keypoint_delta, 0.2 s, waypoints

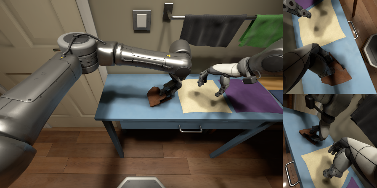R 301 378 371, 0 100 1, -54 0 84, 64, tips 12 11 134, 25 91 135, 6 92 136, -11 91 131. L 114 460 412, -57 81 -9, -76 -57 -31, 13, tips 16 -35 135, 25 -64 135, 7 -64 135, -12 -64 132. Base. Head 0 48. Camera 1330, 0 75 67, 100 0 0

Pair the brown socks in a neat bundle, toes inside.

R500500500502500496498500504t500500500i500501500m500500500r500500500 L504498501496497498502503500t500502500i500496500m500496500r500496500 B500500500
